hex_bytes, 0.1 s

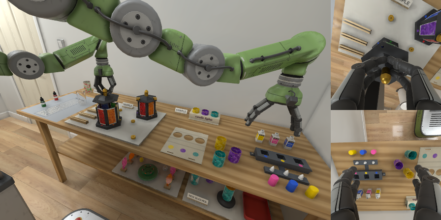R 390 268 453, 0 100 0, -93 0 37, 126, tips 18 -74 147, 18 74 147, -18 74 147, -18 -74 147. L -319 292 795, 0 100 1, 100 0 -1, 0, tips 19 9 143, 18 -4 142, -18 -16 146, -18 16 146. Base. Camera 499, 2 44 90, 100 -4 0

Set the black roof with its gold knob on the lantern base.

8008008008008008000008008008008008008008008008008008008008087F88408007D7800E6B80080D7FF8007F38008007F480080080E800800800800
